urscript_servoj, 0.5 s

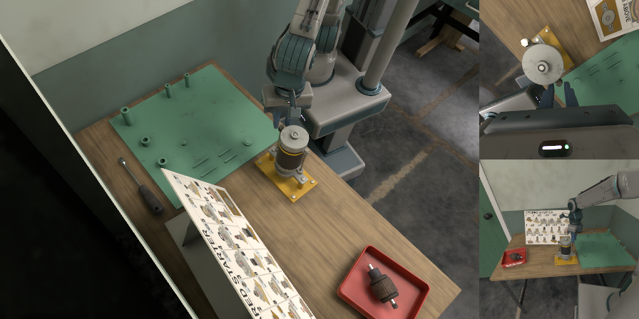R joints -50 5 -8 113 1 61 150, 354 268 186, 1 0 -100, 95 -32 0, 19. Torso joints 423. Camera 701 711 910, -24 -46 -86, -90 44 1
servoj([-0.8769, 0.0865, -0.1459, 1.9772, 0.0124, 1.0724, 2.6194])
rq_move(210)
set_torso([0.423])

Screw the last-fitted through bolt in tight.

servoj([-0.7953, 0.1022, -0.0701, 1.9580, 0.0071, 1.0785, 1.5394])
rq_move(222)
